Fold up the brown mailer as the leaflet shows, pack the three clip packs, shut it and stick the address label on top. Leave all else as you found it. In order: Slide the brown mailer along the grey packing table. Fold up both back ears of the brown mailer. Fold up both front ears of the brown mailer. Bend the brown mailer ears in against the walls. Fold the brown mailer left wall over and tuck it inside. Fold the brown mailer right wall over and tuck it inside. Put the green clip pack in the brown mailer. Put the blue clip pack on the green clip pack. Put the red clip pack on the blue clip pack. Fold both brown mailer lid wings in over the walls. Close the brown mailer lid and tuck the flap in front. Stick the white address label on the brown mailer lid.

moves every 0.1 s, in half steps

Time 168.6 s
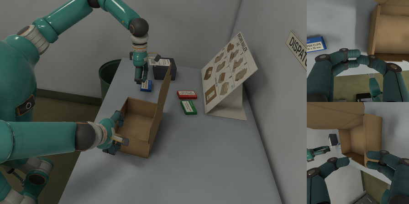C535 R491652417535558573486581443032t500475629i512524630m488524630e424583328 L505650496513599496477499403000t500506629i512497630m488497630e447584552

R498502496486498506500
R498500496487498505500 L500498503500500497500
R497500497487496505500e502478515 L500500506
R496500499487496505500 L500498506
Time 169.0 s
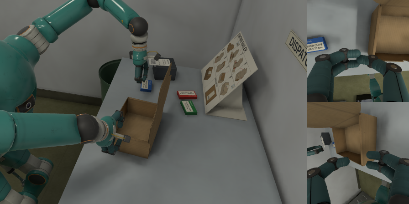C535 R491652416531566568484574435032t500475629i512524630m488524630e424580330 L505649497514599496477499403000t500506629i512497630m488497630e447584553

R497500500487496505500 L500500506
R496500499489496506500e505488513 L500498506
R496500499489496506500
R494498497476496508500e509488514 L500498503
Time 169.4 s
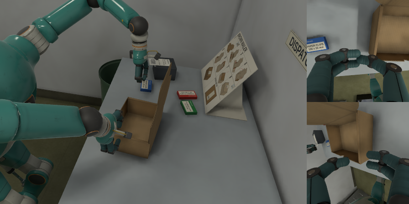C535 R490653416526574562483567428032t500475629i512524630m488524630e425577333 L505649498514599496477499403000t500506629i512497630m488497630e446584554

R491494497458498510500e517478529
R491492497447498513500e526468549
R490488499438500514500e537460569
R489486500428502513500e547460590
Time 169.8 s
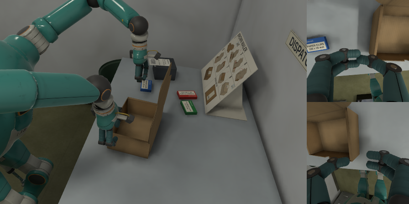C535 R488650414519595527480530407032t500475629i512524630m488524630e430571343 L505649498514599496477499403000t500506629i512497630m488497630e446584554

R490488499435502511500e547474585
R493494499454502509500e538490562
R496496499473500505500
hold
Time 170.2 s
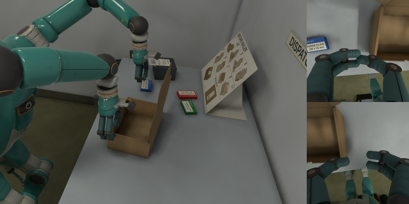C535 R486649414514599497478500402032t500475629i512524630m488524630e438567357 L506649498514599496477499403000t500506629i512497630m488497630e446584554

hold
hold
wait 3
R497500500
hold
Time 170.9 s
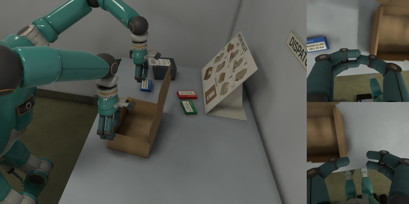C535 R486649414514599497478500402032t500475629i512524630m488524630e438566357 L505649498514599496477499403000t500506629i512497630m488497630e446584554

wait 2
Lt500502503i500497503m500498503
Lt500518514i500481514m500481514
Lt500541521i500461521m500461521
Lt500559514i500446516m500445516
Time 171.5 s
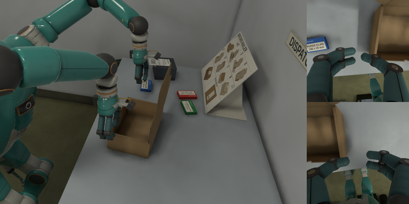C535 R486649414514599497478500402032t500475629i512524630m488524630e438566357 L505649498514599496477499403025t500522642i512480644m488481644e446584554

Lt500549504i500451504m500447503
Lt500530497i500468497m500465496
Lt500513497i500480495m500481495
Lt500506498i500490497
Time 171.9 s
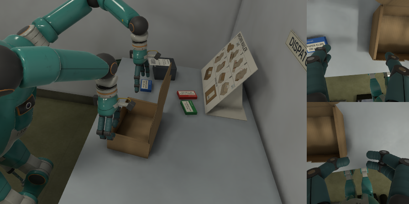C535 R486649414514599497478500402032t500475629i512524630m488524630e438566357 L505649498514599496477499403124t500571647i512431648m488429647e446584554

Lm500497499
Lt500503499
Rt500497503i500502503m500502503
Rt500486512i500514511m500514511 Lt500501500
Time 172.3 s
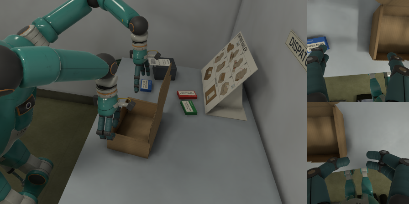C535 R486649414514599497478500402033t500475630i512525631m488524631e438566357 L505649498514599496477499403126t500575645i512427647m488426647e446584554

Rt500473517i500532517m500532517
Rt500458513i500541513m500541513
Rt500467506i500535505m500535505
hold
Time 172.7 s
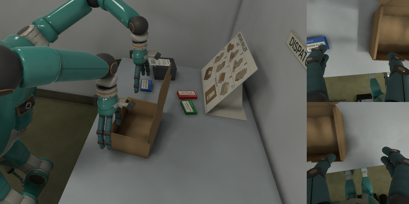C535 R486649414514599497478500402113t500435647i512565648m488565648e438566357 L505649498514599496477499403126t500575646i512427647m488426647e446584554

Rt500490498i500509499m500509499
hold
Rt500496499
hold
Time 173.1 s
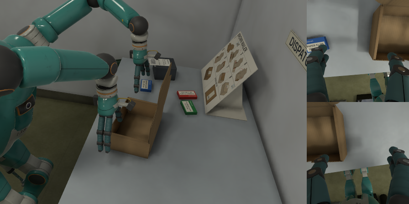C535 R486649414514599497478500402126t500426645i512574647m488574647e438566357 L505649498514599496477499403126t500575646i512427647m488426647e446584554

L496500502500498500500 B501500499
L490500507 B503501496
L484500515500496500500 B505501492
L477502522500496500500 B508502488
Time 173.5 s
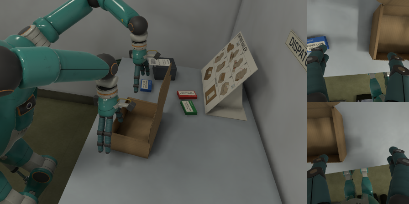C535 R487649413514599497477500403126t500425645i512574647m488574647e438566357 L505649498514599496478499402126t500575646i512427647m488426647e447585555

L468500525500494500500 B510502485
L464500530500492500500 B512503483
L462500533500492500500 B513503481
L457500534500492500500 B514503479
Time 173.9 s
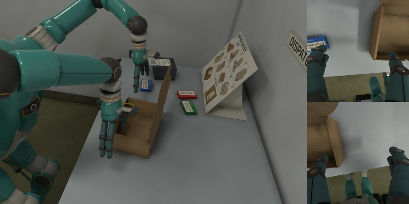C535 R490649407514599496472500404126t500425645i512574647m488574647e438566354 L505649499515599496478499402126t500575646i512427647m488426647e451586560

L456500536501492501500 B514503478
L457500534501492501500 B514503479
L459500533500492500500 B513503480
L462500530500492500500 B512502482
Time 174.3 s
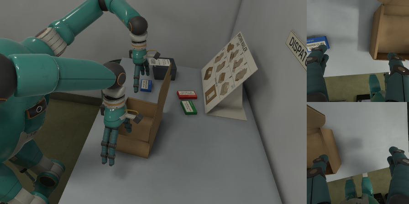C535 R493649400513599495466500406126t500425645i512574647m488574647e438566351 L505649498515599496478499402126t500575646i512427647m488426647e456590563

L467500527500494500500 B511502484
L474498519500496500500 B509502487
L482500513500496503500 B506502491
L489500509 B503501495
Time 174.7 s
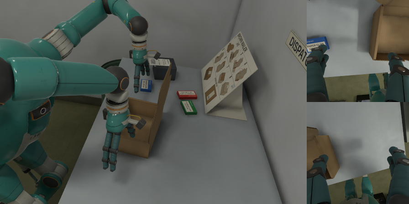C535 R495649396513599495463500407126t500425645i512574647m488574647e438566348 L505649498515599496478499403126t500575646i512427647m488426647e460593565

hold
hold
hold
hold
